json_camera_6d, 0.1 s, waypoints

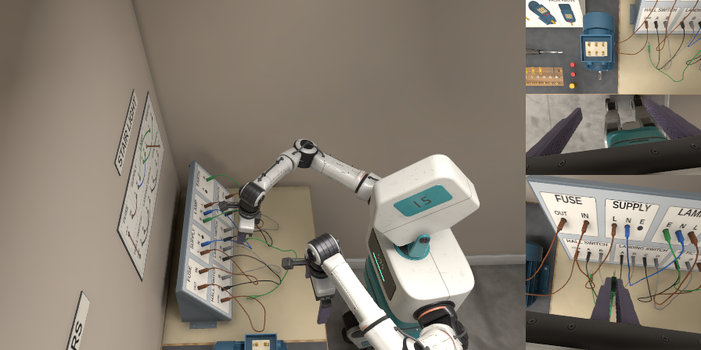R -78 223 1583, -18 64 75, 3 -76 65, 10. L 148 343 1275, 2 65 76, -17 -75 64, 128. Base. Camera 2427, -2 -65 -76
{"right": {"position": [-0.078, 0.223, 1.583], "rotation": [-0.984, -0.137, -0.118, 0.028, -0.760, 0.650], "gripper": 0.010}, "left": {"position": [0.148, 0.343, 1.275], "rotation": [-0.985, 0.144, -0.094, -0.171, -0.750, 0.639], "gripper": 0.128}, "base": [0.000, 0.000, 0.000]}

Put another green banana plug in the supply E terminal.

{"right": {"position": [-0.156, 0.196, 1.632], "rotation": [-0.988, -0.089, -0.130, -0.016, -0.764, 0.645], "gripper": 0.000}, "left": {"position": [0.148, 0.343, 1.275], "rotation": [-0.985, 0.144, -0.094, -0.171, -0.750, 0.639], "gripper": 0.128}, "base": [0.000, 0.000, 0.001]}
